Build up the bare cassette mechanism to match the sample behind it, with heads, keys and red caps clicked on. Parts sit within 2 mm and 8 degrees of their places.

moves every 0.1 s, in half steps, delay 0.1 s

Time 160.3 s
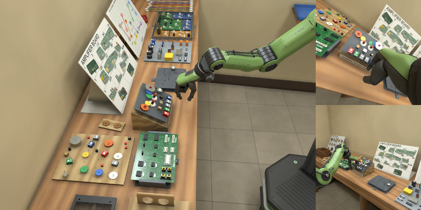C539 R521697497500600500402500521012t515528624i515565625m506544574r490540566e609669523

R499500388500460500500
R497502384500460500500
R498504382500460500500
R498504382498462501500
R500504385498466501500
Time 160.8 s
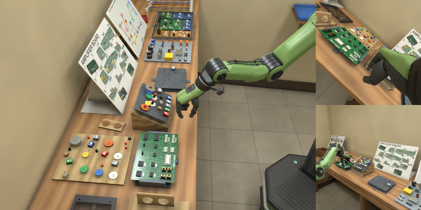C539 R521697471500600500401500488012t515528624i515565625m506544574r490540566e608667508

R499504394498470501500
R499506412500476500500
R499506432500482500500
R501504460500490500500
hold
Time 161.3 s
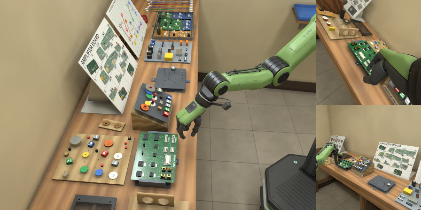C539 R520698446500600500407500463012t515528624i515565625m506544574r490540566e605659491

hold
hold
B503500499
B511500495
B523500488
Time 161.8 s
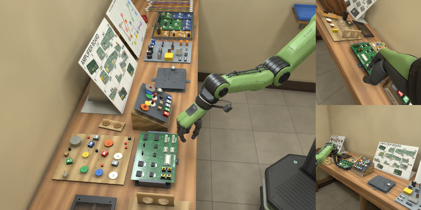C539 R521698444500600500407500463012t515528624i515565625m506544574r490540566e605660491

B535499477
R493506499 B545498467
R495504503 B555497462
B562496461
B567496460
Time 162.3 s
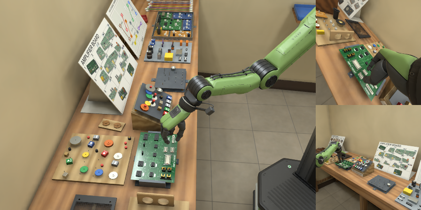C539 R499698444500600500405500468012t515528624i515565625m506544574r490540566e584660485

R499502498 B569495462
B570495463
B568495465
B564496470
B558496475
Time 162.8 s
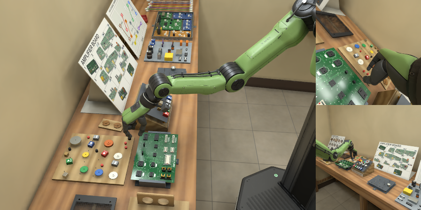C539 R468699453500600500402500480012t515528624i515565625m506544574r490540566e560660484

B550497480
B540497485
R502496499 B528498491
R504496499 B516498496
hold
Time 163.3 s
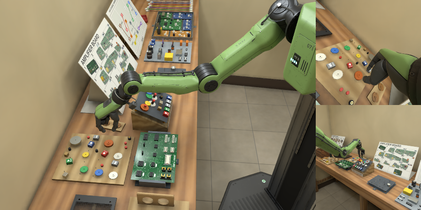C539 R443699459501600500401501488012t515528624i515565625m506544574r490540566e537659482

hold
hold
hold
hold
hold
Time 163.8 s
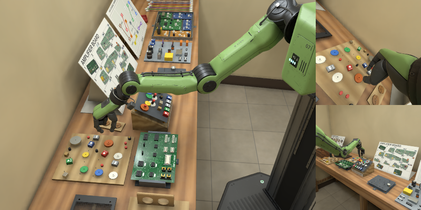C539 R444698458500600500401500487012t515528624i515565625m506544574r490540566e538660482

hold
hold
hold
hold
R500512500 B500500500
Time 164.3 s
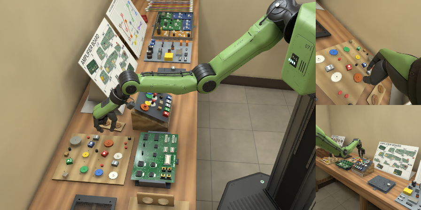C539 R443698459500600500401500488012t515528624i515565625m506544574r490540566e538660482

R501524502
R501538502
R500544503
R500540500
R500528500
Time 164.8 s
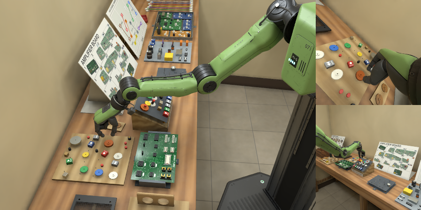C539 R443707459500600500401500488012t515528624i515565625m506544574r490540566e538660483

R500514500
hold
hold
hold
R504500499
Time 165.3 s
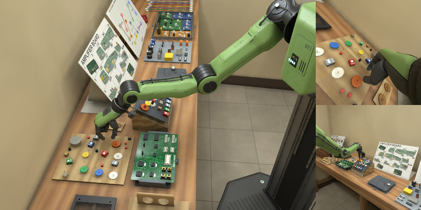C539 R443709459500600500401500487012t515528624i515565625m506544574r490540566e538661483

R519500498500498500500
R533500496
R537500495500498500500
R532500495500498500500
R517500496500498500500
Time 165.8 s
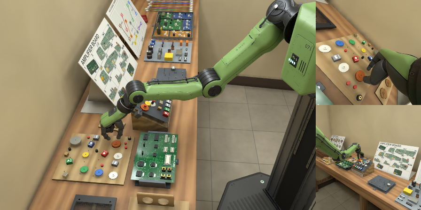C539 R450709459500600500401500486012t515528624i515565625m506544574r490540566e544667484

hold
hold
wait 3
R499506493500498500500
R500514487500496500500
R498516488
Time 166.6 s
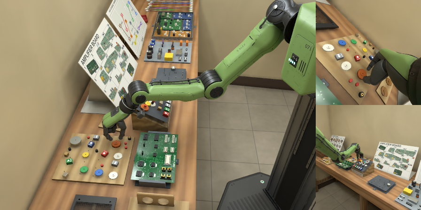C539 R451710458500600500401500485012t515528624i515565625m506544574r490540566e545667483

R501514494500498500500
R499508498
R500508500
hold
hold
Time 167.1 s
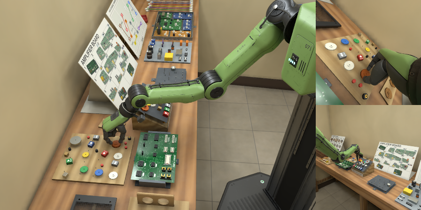C539 R451713456500600500401500483012t515528624i515565625m506544574r490540566e545667482

Rt500504500i500496500
Rt500505500
Ri500495500
Rt500506500i500495500
Rt500501500i500495500
Rt500502500i500498500
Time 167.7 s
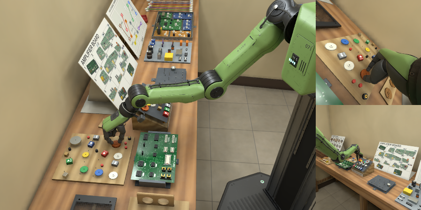C539 R451712456500600500401500483007t515531625i515561626m506544574r490540566e545667482

Rt501508498i501494498m500500499r500500499
Rt501513496i502489496m500500497r500500497
Rt502517494i503485494
Rm500500497r500500497
Rm500500497r500500497
Rm500500497
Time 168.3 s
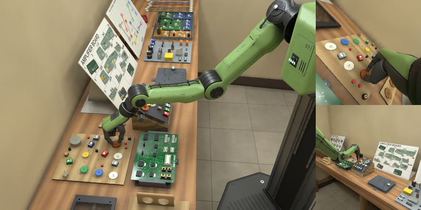C539 R451712457500600500401500483007t515531625i516561626m506544571r490540562e545667483

Rm500500497r500500497
R502502499
R502500499m500500497r500501497
R502496499
R502490499t502512497i501489497m500500497r500501498
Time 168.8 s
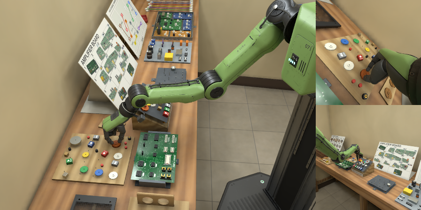C539 R451712457500600500401500483006t514531625i516561626m506544567r490541558e545667483

R500480500t501508498i500493498m500500497r500501499
R501466502500502500500m500500498
R502450506t501508498
R503432510500504500500m500500501r500500501
R504414515500506500500
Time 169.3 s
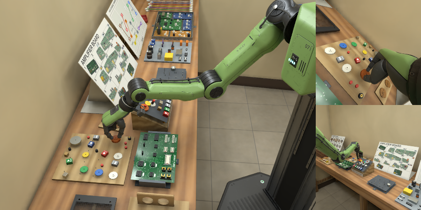C539 R451704457500600500401500484006t514531625i515561626m506544564r490542557e545667483

R508396519500508500500
R512388527500508500500t501509498i501492498
R515388534500512500500t502510497i502490497r500501499
R517392540500514500500t502512496i502489496m500501499
R522398552500518497500t502513496i502487496
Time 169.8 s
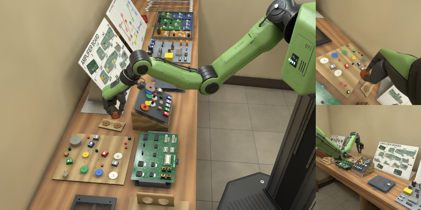C539 R454677464499600500400499493006t514532625i516562626m507544565r490543557e541664486

R527406564500522497500t502515496i502486495r500500499
R532426580500528500500t502516495i502484495m500500499
R538450590500534500500
R540476592500536497500
R535496583500534497500
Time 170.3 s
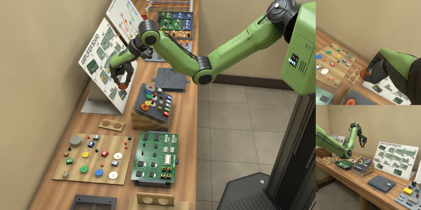C539 R462658482499600500401499517007t514532625i515561626m507545563r490543556e537660496

R528508568502530499500
R522508552500524500500t502512497i502489496
R513504531500514500500t501508498i501492498
R505502512m500500501r500500501
hold
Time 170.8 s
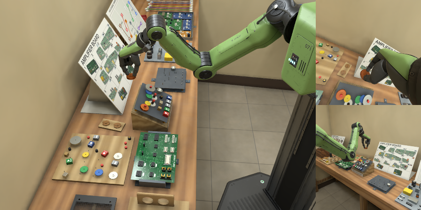C539 R468659496500600500407500537007t514532625i515561626m507545563r490543556e540662508

Rm500499502
B499500500
B492500499
B479500498
B463500497
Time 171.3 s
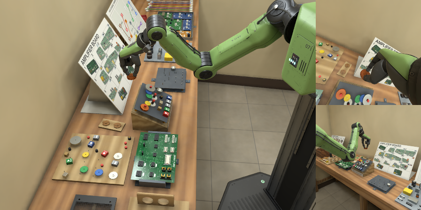C539 R469660496500600500407500536006t514532625i515561626m507544565r490543557e541662508

B450500495
R510494502 B442501493
B438501493
B440501495
B446500497
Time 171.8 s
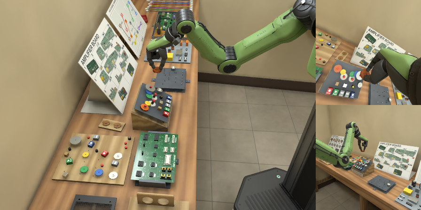C539 R499659508500600500408500538006t514532625i515561626m507544565r490543557e571662519

B456500497
B469500498
B485500498
hold
hold
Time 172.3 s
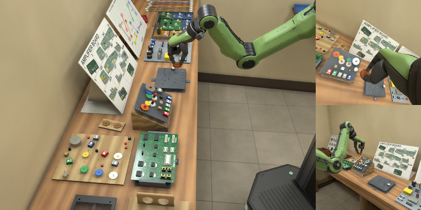C539 R513659513500600500408500539006t514532625i515561626m507544565r490543557e585662523

hold
hold
hold
hold
hold
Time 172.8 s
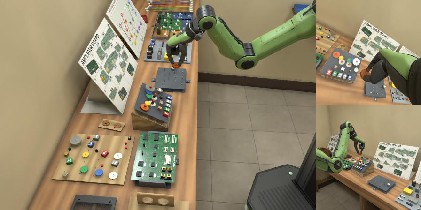C539 R512659513500600500408500539006t514532625i515561626m507544565r490543557e585662523

hold
hold
R496496517500506500500
R490496535500514500500
R482494555500522500500
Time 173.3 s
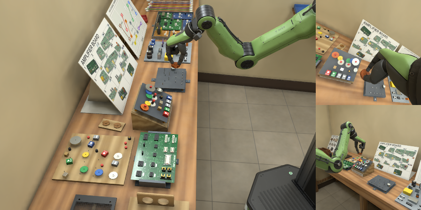C539 R512659515500600500409500541006t514532625i515561626m507544565r490543557e584661524

R478498572500528500500
R474508586500532500500
R472524593500532500500
R474546589500528500500
R477564578501524502500t501510498i501491497
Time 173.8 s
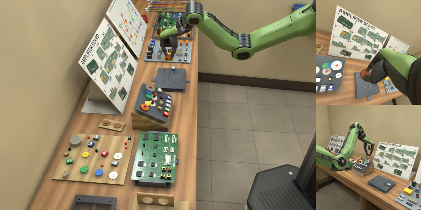C539 R505663537500600500424501565006t514532625i515561626m507544565r490543557e584656535

R483582563501518502500t502511497i502490496m500501499
R486590551501514502500t502513497i502488496r500500499
R490594540500508500500t502514495i502487495
R491592532t502516495i502485495m500500499
R494582524
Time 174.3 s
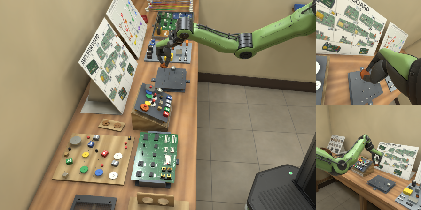C539 R501683549501600500431501572007t514532625i515561626m507545564r490543556e588658539

R497568515
R499548508501498502500t502514496i502487496m500500499
R500534506t501510497i501491497
R500518503500498500500t501508498i501492498m500500501
Rr500500501
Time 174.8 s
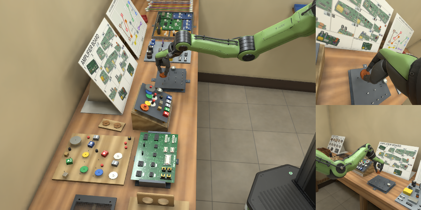C539 R500698552500600500430500572007t514532625i515561626m507545563r490543556e591662539

hold
Rm500500501
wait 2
R498514494500496500500
R494528490500492500500
R496536490500490500500
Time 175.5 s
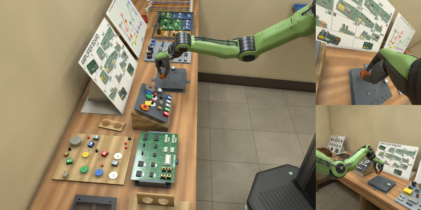C539 R500700551500600500429500570006t514532625i515561626m507545564r490543557e591662539

R498530494
R500518497
hold
hold
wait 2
R498504501501498502500
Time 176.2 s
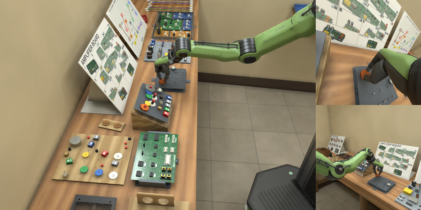C539 R499705550500600500426500568006t514532625i515561626m507545564r490543557e592664537

R498508501
R501508502
R500504500
hold
hold
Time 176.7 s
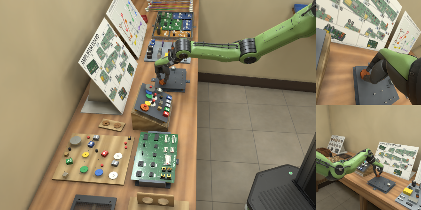C539 R499706550500600500426500567006t514532625i515561626m507545564r490543557e592664537

hold
R500502500
R500506500
R502512499500498500500
R502514499
R500512500
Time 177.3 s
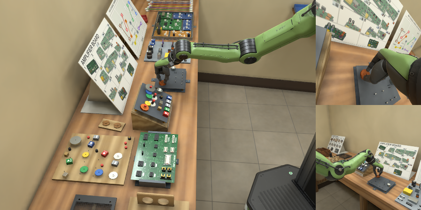C539 R499708550500600500425500566006t514531625i515561626m507545564r490543557e593664537

R500508500i501493498m500500501r500499501
Rt501505498i501496498m500500502r500499503
Rt501500499i500501499m499501504r500498506
Rt501496500i500504500m499499505r500498507
Ri499505500m500499504r500499506
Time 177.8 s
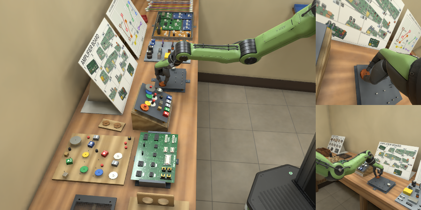C539 R499709550500600500425500566008t515531624i516563625m506545568r490540563e593664537

Rt500496500m500500503
Rm500500502
Rt500499500m500500502
Rm500500502
Rm500500502
Rm500500502
hold
Ri500499500
hold
R500496500
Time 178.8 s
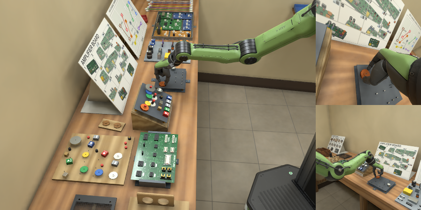C539 R499709550500600500425500566013t515527625i515567625m507544574r490540566e593664537

R500492500
R500486500
R502480499500502500500t500501500i500499500
R505468496500504500500t500506499i501495499r500500499
R509456492500506500500t500502500i500498500r500499500
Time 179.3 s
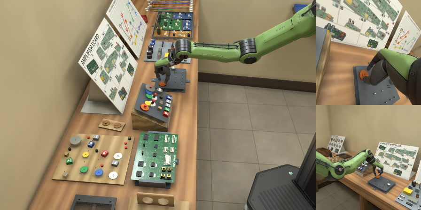C539 R499706550500600500426500567013t515527625i515566625m506544574r490540566e592664537

R516442478t500505499i500495499r500500499
R517432462500500500500t500499500i500501500r500500501
R516430439499490498500i500501500
R511436421500480497500
R508446408502470499500
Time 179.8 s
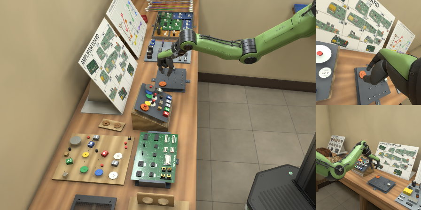C539 R503689539500600500423500563009t515530624i515564625m506544574r490540566e592665536

R504456401500466500500
R502468398500464500500
R499476401499462498500
R496484400500462500500
R493488400500462500500
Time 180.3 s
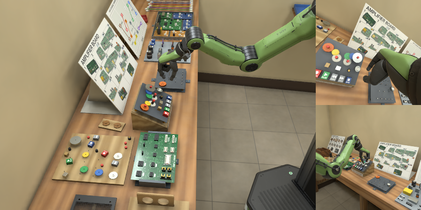C539 R504681514500600500407500535009t515529624i515564625m506544574r490540566e590667523

R493494400500462500500
R492498399499464498500
R491504397499464498500
R488508394498464501500
R487516393498464501500
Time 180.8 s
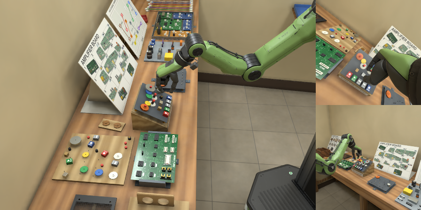C539 R501681488500600500400500503009t515529624i515564625m506544574r490540566e588667507

R487522393500464500500
R484530395500466500500
R479538399498470501500
R475548413498476501500
R474556430500482500500
